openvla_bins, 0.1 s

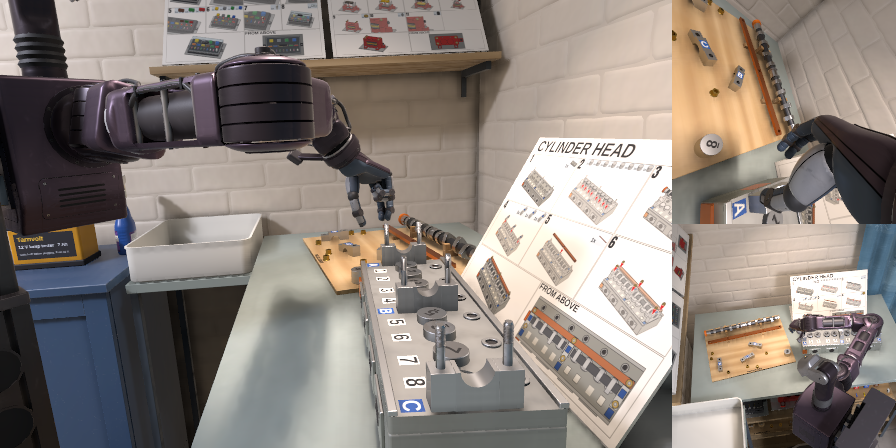R 65 -12 762, 21 98 3, 73 -18 66, 44, tips 12 11 104, 20 68 105, 5 67 105, -9 34 55, -18 33 50. Base. Camera 294, -5 -98 -21

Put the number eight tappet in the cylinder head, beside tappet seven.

124 135 138 127 123 126 141 128 128 128 128 128 128 128 128 128 128 128 128 128 128 128 128 128 128
